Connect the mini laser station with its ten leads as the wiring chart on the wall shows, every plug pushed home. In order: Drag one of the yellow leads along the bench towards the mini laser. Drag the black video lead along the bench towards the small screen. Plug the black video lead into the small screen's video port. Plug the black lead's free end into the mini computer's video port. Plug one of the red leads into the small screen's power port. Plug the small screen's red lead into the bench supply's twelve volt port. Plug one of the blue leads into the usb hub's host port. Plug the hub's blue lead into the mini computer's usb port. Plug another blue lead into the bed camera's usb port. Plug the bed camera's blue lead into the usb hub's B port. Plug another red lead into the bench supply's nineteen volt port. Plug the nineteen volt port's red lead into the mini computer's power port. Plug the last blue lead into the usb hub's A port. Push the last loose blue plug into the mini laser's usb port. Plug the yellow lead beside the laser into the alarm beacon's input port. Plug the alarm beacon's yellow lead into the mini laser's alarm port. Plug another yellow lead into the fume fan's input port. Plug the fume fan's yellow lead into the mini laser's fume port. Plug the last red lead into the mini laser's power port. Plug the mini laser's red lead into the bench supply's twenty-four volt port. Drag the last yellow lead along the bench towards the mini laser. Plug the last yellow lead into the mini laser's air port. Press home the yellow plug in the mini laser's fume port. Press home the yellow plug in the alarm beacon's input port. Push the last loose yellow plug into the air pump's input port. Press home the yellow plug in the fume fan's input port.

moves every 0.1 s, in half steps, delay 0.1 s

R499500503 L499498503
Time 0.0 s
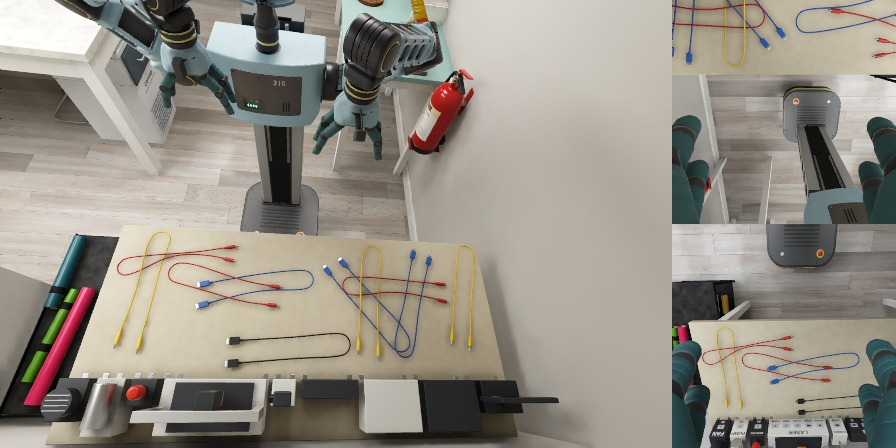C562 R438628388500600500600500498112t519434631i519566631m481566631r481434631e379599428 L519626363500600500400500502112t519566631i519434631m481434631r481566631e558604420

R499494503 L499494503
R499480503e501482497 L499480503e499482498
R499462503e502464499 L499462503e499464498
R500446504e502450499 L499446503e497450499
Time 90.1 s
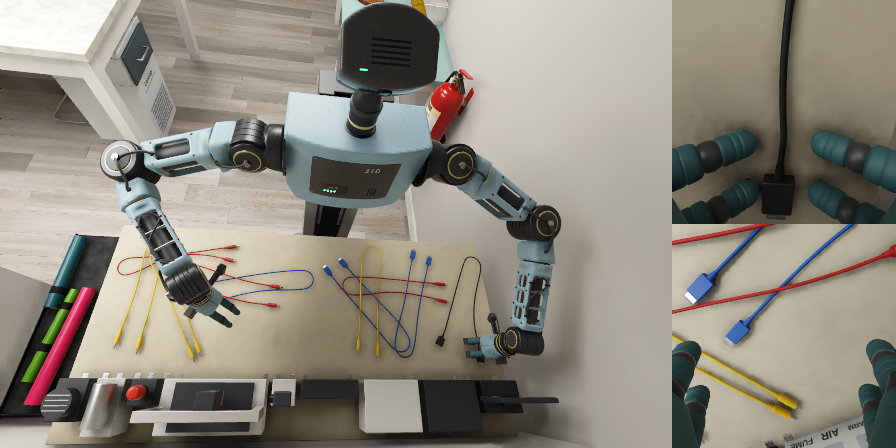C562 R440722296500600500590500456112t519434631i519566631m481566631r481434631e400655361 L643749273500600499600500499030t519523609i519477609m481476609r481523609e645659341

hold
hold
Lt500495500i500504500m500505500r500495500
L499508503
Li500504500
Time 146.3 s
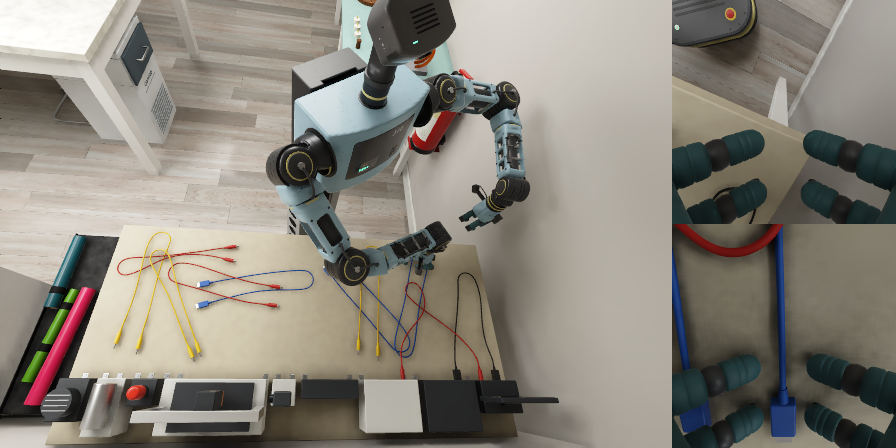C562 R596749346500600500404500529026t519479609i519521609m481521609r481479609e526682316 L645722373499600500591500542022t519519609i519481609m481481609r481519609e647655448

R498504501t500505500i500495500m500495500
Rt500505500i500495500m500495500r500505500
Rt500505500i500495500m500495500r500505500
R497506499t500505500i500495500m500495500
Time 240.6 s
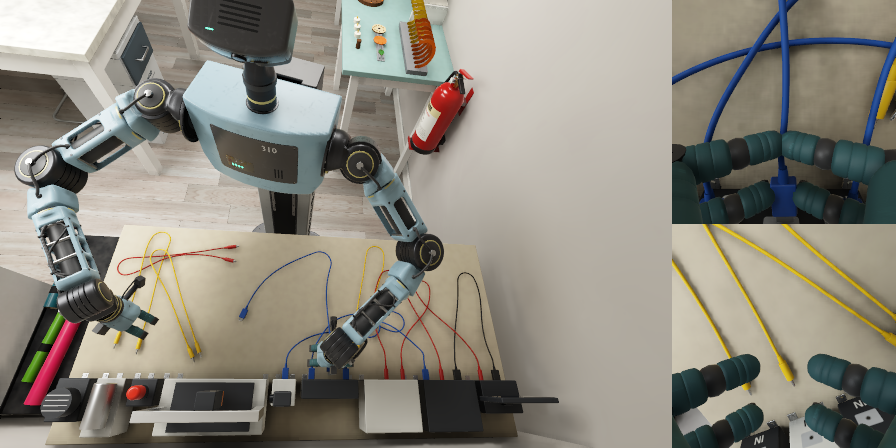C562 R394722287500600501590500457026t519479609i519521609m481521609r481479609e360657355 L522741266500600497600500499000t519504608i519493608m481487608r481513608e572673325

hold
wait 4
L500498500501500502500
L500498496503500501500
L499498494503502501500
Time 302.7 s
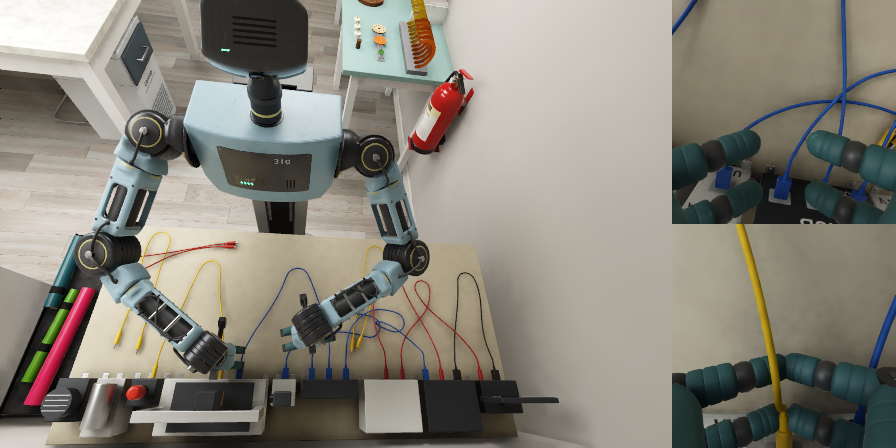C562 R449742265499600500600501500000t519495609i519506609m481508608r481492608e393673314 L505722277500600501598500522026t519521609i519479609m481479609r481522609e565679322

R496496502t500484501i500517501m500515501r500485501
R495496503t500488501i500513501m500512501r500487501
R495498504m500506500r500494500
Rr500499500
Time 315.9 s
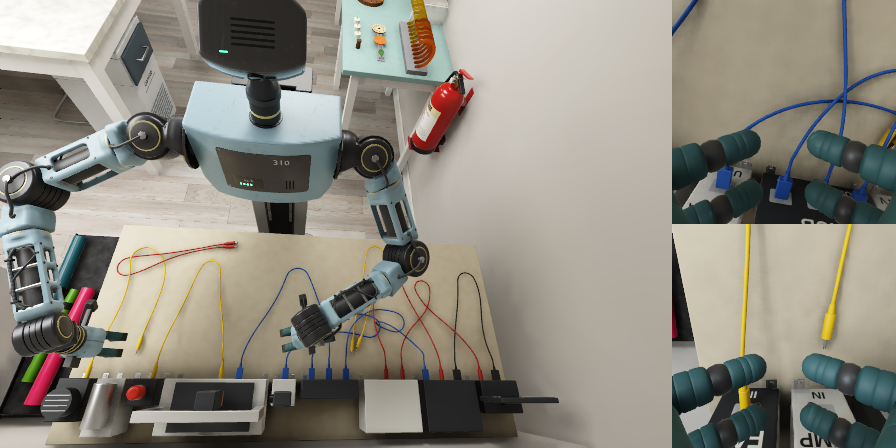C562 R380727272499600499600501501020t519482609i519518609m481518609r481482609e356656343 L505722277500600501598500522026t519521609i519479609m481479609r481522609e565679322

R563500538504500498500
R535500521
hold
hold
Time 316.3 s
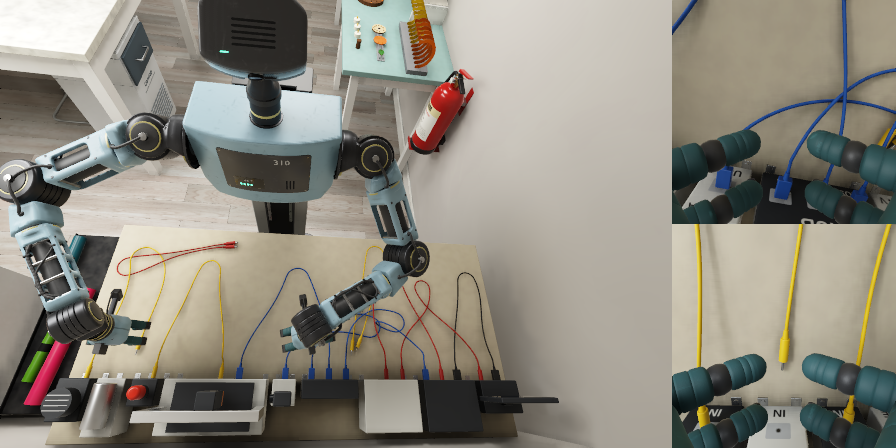C562 R390727278499600500600501501020t519482609i519518609m481518609r481482609e355656344 L505722277500600501598500522026t519521609i519479609m481479609r481522609e565679322

hold
R503526510502506499500
R503556516502512499500
R503588519500516500500
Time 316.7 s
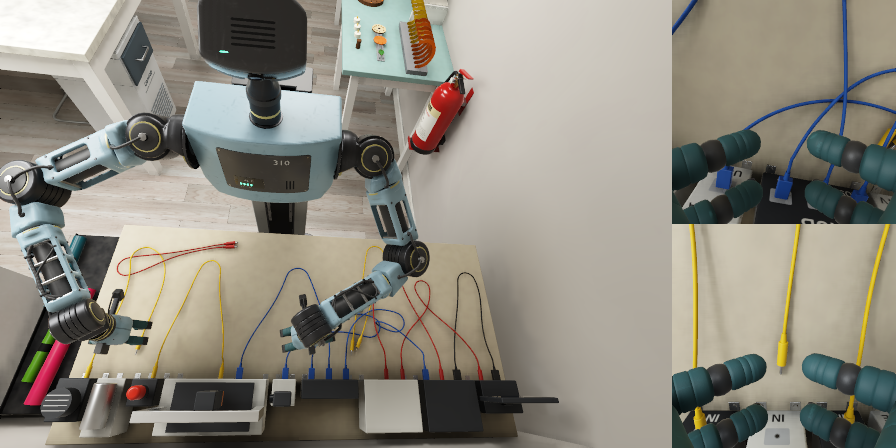C562 R390730278500600501600500499020t519482609i519518609m481518609r481482609e355657344 L505722277500600501598500522026t519521609i519479609m481479609r481522609e565679322

R503598516499516498500
R502592513
R502572508
R501544506498502501500e509512491
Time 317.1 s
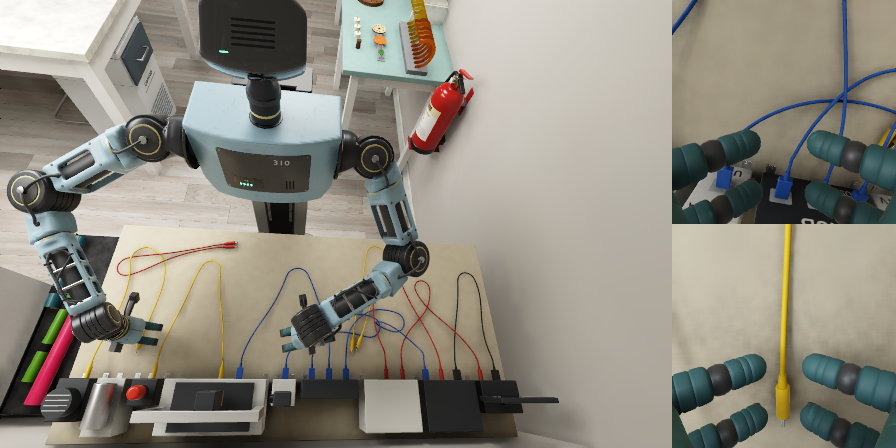C562 R390748281501600501600499491020t519482609i519518609m481518609r481482609e358663344 L505722277500600501598500522026t519521609i519479609m481479609r481522609e565679322

hold
hold
hold
Rt500499500
Rt500505500i500495500m500495500r500505500
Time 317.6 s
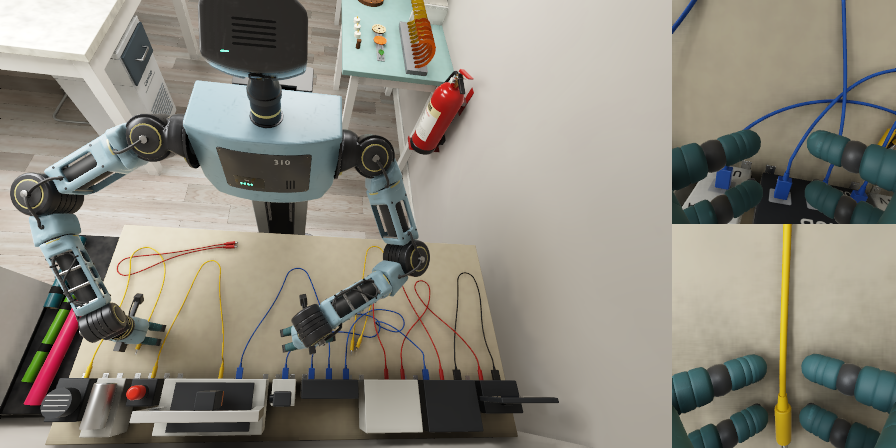C562 R390750281500600501600500490019t519483609i519518609m481518609r481482609e358663343 L505722277500600501598500522026t519521609i519479609m481479609r481522609e565679322

R501504502
hold
R501504502t500504501i500496501m500496501r500504501
Rt500504501i500496501m500496501r500504501
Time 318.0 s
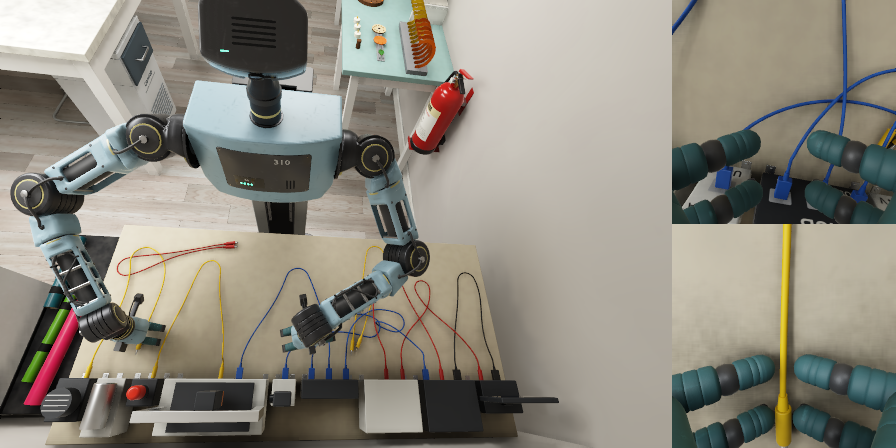C562 R390750281500600501600500490010t519487608i519513608m481513608r481486608e358663343 L505722277500600501598500522026t519521609i519479609m481479609r481522609e565679322

R501506502t500504501i500496501m500496501r500504501
Rt500504501i500496501m500501501r500499501
Rt500505500i500495500
R499506503t500505500i500495500
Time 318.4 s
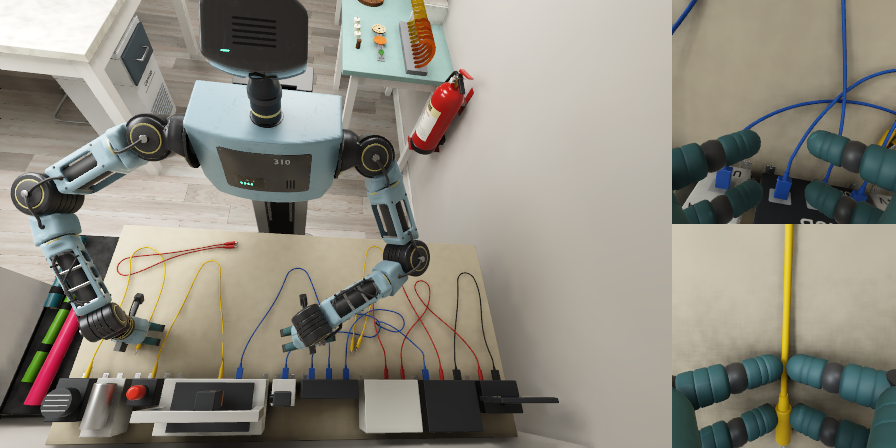C562 R390750281500600500600500490000t519492609i519509609m481511609r481488609e358663343 L505722277500600501598500522026t519521609i519479609m481479609r481522609e565679322

Rt500505500
Rt500501499i500498499m500498499r500502499
Rt500503497i500494496m500493497r500507497
R501506502t500506495i500490493m500489494r500510494
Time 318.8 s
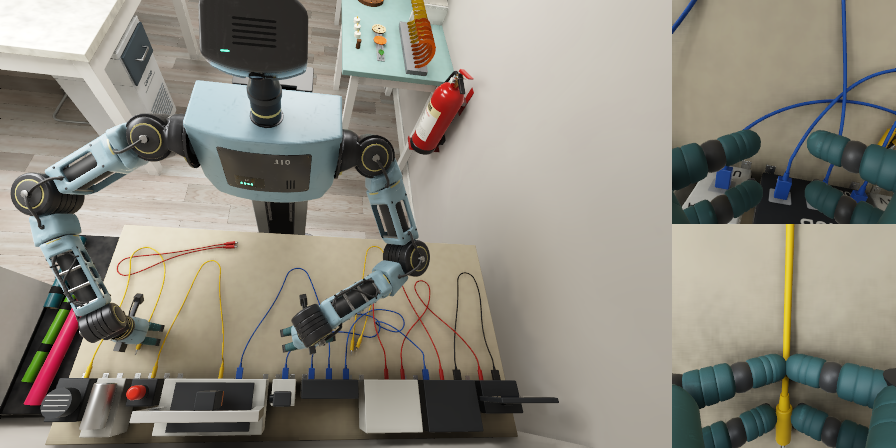C562 R390750281501600501600500490000t519494609i519508609m481512609r481488608e358663343 L505722277500600501598500522026t519521609i519479609m481479609r481522609e565679322

Ri500490492m500490493r500510493
Ri500490493r500509494
Rm500491494
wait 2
R499466503 L491500513500482500500t500498499i500502499m500502499r500498499
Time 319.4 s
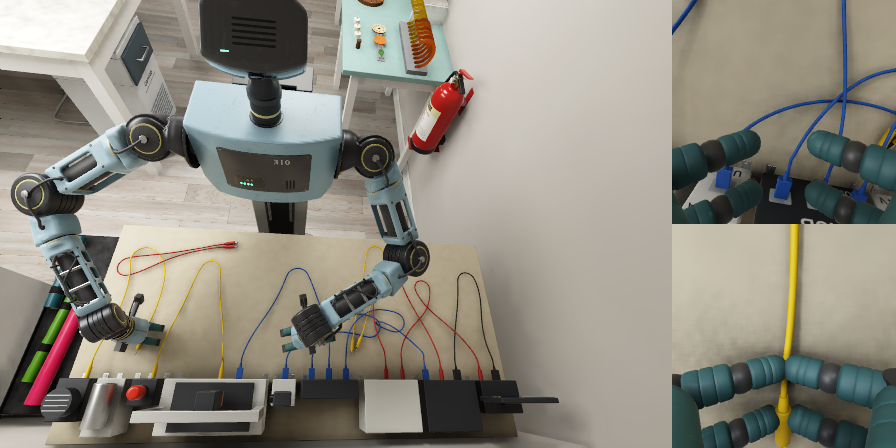C562 R390750281501600501600500490000t519495608i519507608m481510608r481489608e358663343 L505722277500600501598500522026t519521609i519479609m481479609r481522609e565679322

R504428503 L482500527500462500500t500495497i500508496m500508496r500492496
R515388499498496501500 L474498542500440500500t500498499i500503499m500503499r500497499e490514507
R535378499498494501500 L469498551500428500500t500495497i500509495m500509495r500491495e493510504
R576404492498492501500 L466498554498422501500t500501502i500498502m500498502r500502502e495502498
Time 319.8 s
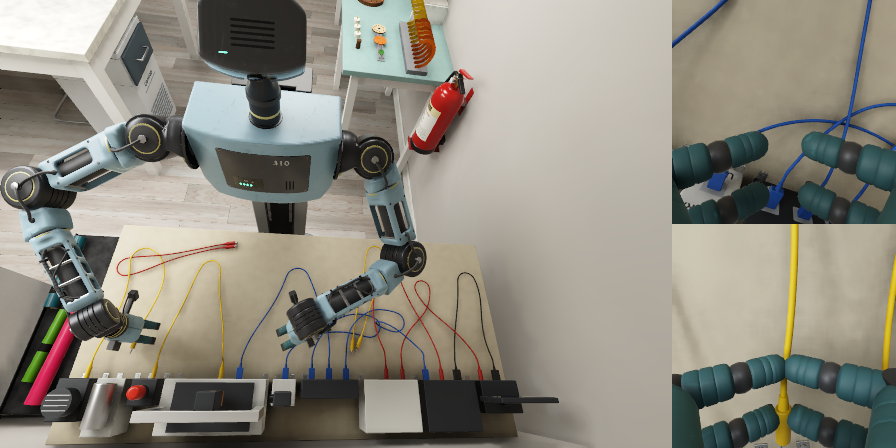C562 R391737281500600500600500491000t519495608i519507608m481510608r481489608e356660345 L502722281500600501589499545018t519518607i519483607m481483607r481517607e564681323

R615446484500490500500 L464500553500420500500e495498494
R642486475500490500500 L464500553500418500500r500504503e494496492
R643512470498490501500 L464500553501418502500e491496491
R620538464 L465500555501418502500e491496491
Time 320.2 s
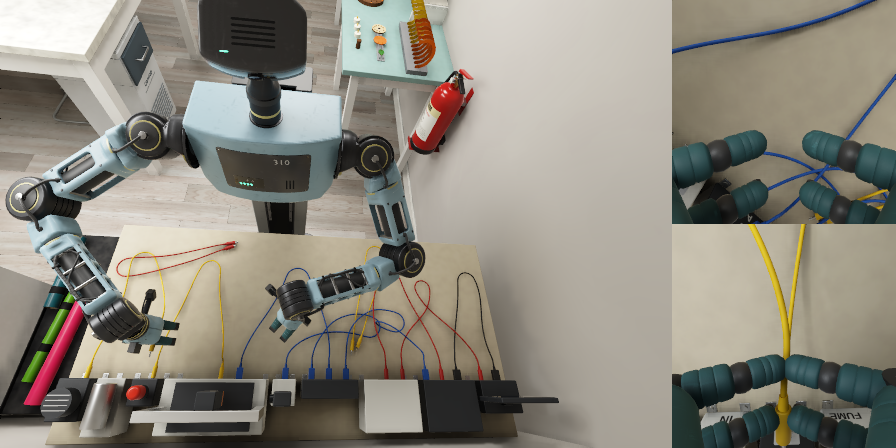C562 R411729278500600499600500497000t519495608i519507608m481510608r481489608e360661337 L495722291500600500558500582020t519518609i519482609m481482609r481518608e563681323

R589556459497496499500 L465498555501418502500e487496491
R552560461 L463498556500418500500e483496488
R523552469 L463500556500418500500e480496487
R506532481 L462500554500418500500e478498486
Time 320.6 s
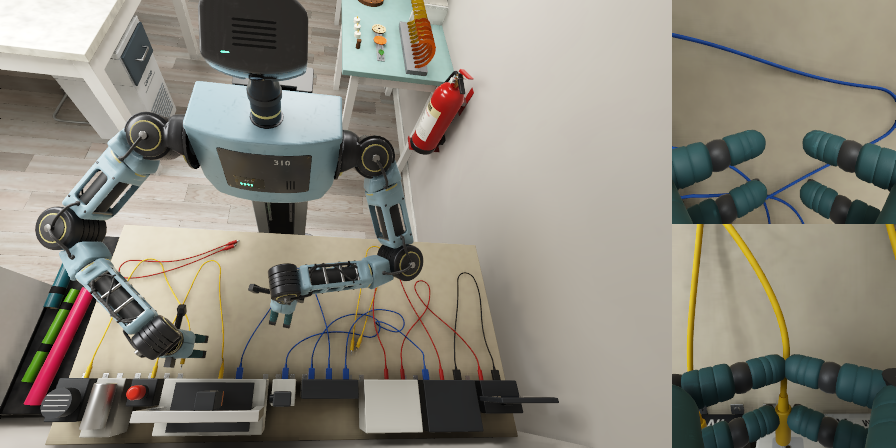C562 R425738270500600499600500499000t519495608i519507608m481510608r481489608e373669326 L488722300500600500512500599021t519518609i519481609m481481609r481518609e561681321

L464500553500420500500e477496485
R499504498 L468500549501428502500e478496486
L475500541501440502500e481492485
L484498526503462501500e488492488
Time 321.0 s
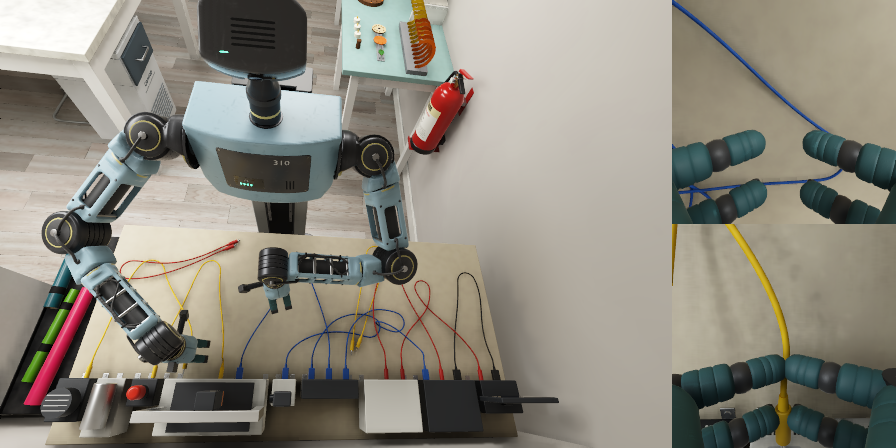C562 R426741269500600498600500499000t519495608i519507608m481510608r481489608e375671325 L482722309500600499466501594021t519518609i519481609m481481609r481518609e557680319

R501498502
hold
L501500502
hold
hold
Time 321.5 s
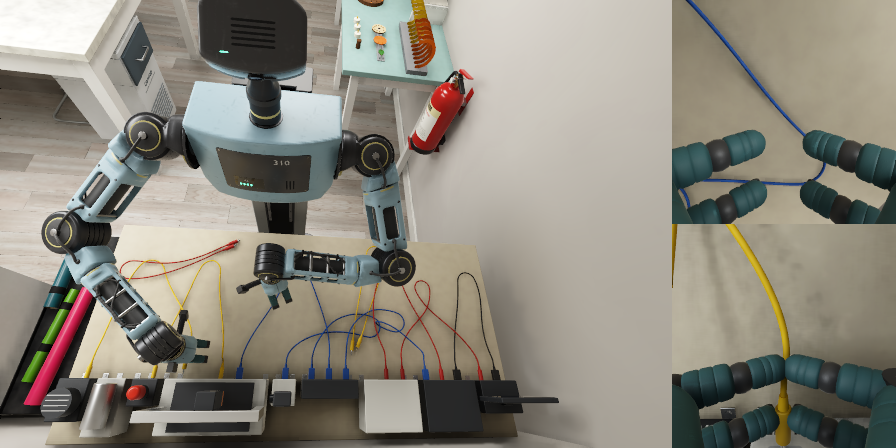C562 R425741268500600498600500499000t519495608i519507608m481510608r481489608e375671325 L481722311500600500455500589021t519518609i519481609m481481609r481518609e556679317

hold
hold
L501500502
R499500503
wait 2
R501498502
hold
R503498501501498502500
R504498498501496502500
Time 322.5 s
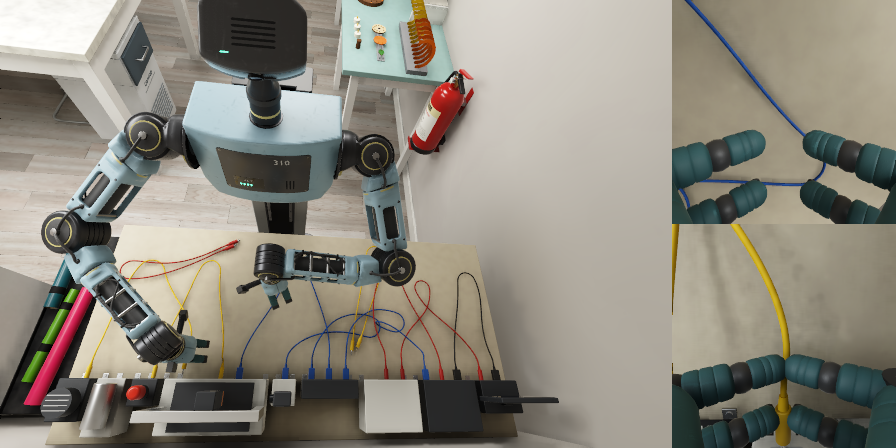C562 R425741268500600498600500499000t519495608i519507608m481510608r481489608e375671325 L480722311500600501455499589021t519518609i519481609m481481609r481518609e556679317

R503498496
R504498494500496500500
R503498492
R502498490
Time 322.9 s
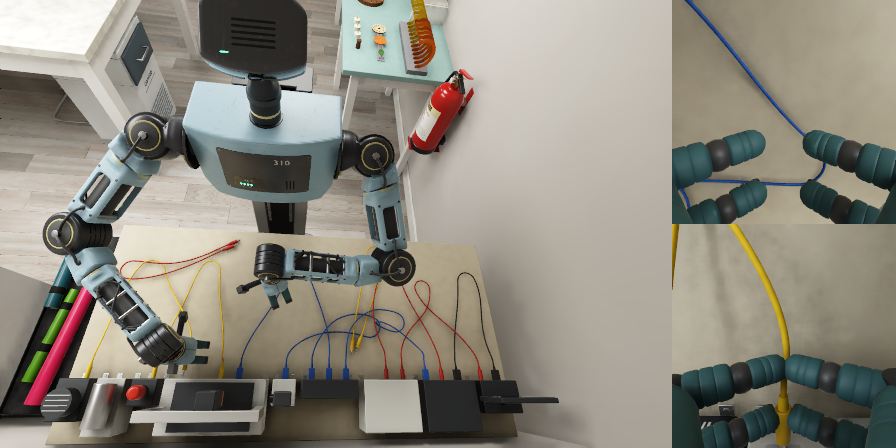C562 R426741268500600499600500502000t519495608i519507608m481510608r481489608e376671325 L480722311500600500455500589021t519518609i519481609m481481609r481518609e556679317

R499498489
R501498488
R502498490
R501500488
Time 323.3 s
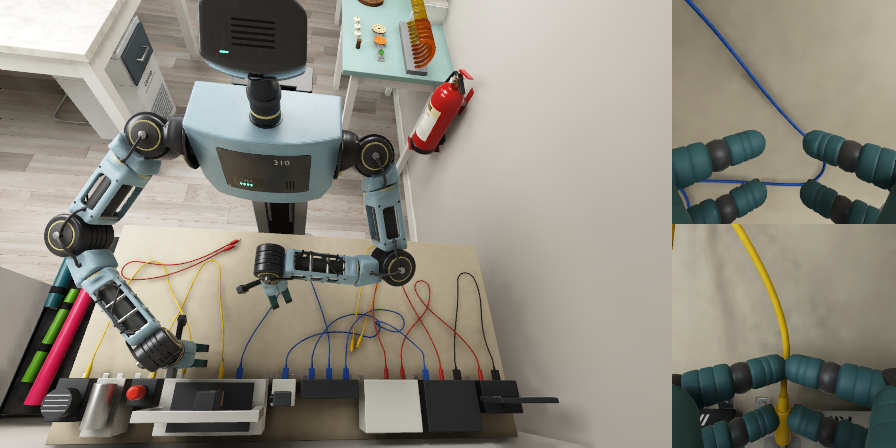C562 R426741265500600499600500502000t519495608i519507608m481509608r481489608e377671323 L480722311500600500455500589021t519518609i519481609m481481609r481518609e556679317

R500500487
R501500484
R501498484
R501498484498500501500
